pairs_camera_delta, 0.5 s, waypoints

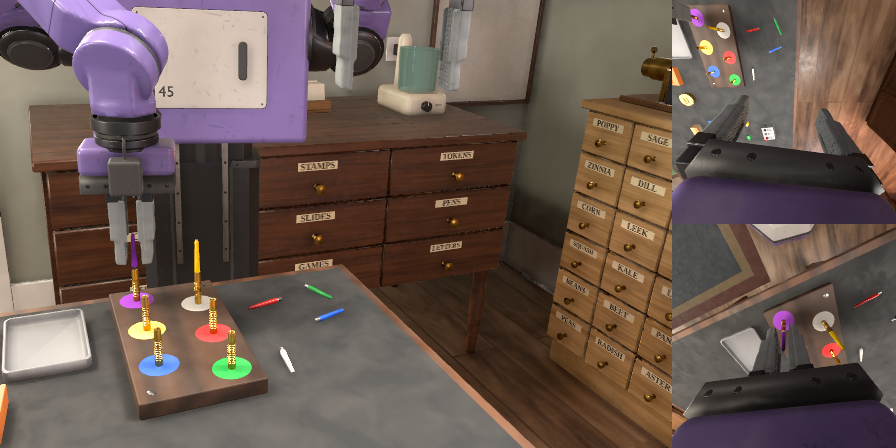R -225 29 728, -5 93 36, 98 -3 20, 16. L 59 -142 624, -5 93 36, 97 -3 23, 94. Camera 1179, 5 -93 -36

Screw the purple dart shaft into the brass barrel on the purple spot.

R: position x=+0 y=+0 z=-1 rotation rx=+3.7 ry=-69.0 rz=-26.6 | L: position x=+0 y=+0 z=+0
